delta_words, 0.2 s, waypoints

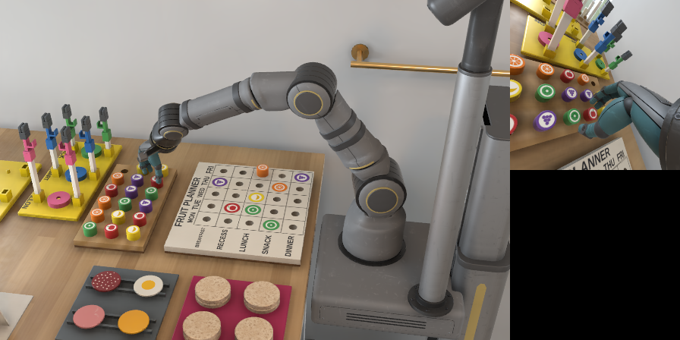R -247 897 1318, 1 100 0, -59 0 81, 41, tips 13 13 104, 20 66 105, 5 66 105. Base. Camera 984, 0 56 83, 100 1 0

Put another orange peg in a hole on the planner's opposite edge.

R left 64 down 1 near 22 tipaway 0 open 1t500500500i500500500m500500500 B500500500
